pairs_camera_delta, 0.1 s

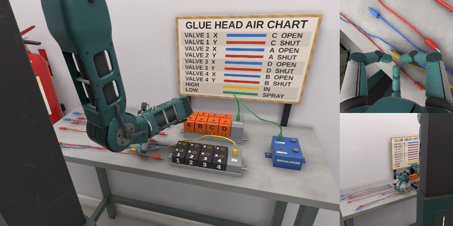R -122 121 848, -40 74 54, 88 47 2, 21, tips 0 -19 136, 16 9 136, -16 9 136. Base. Camera 534, -5 -87 -48

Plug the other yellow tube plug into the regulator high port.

position x=-7 y=+12 z=+8 rotation rx=+0.0 ry=+0.1 rz=+0.7 grip=-4 thumb thumb_x=+0 thumb_y=+1 thumb_z=+0 index index_x=-1 index_y=+0 index_z=+0 middle middle_x=+1 middle_y=-1 middle_z=+0 | base forward=+0 left=+0 turn_left=+0.0
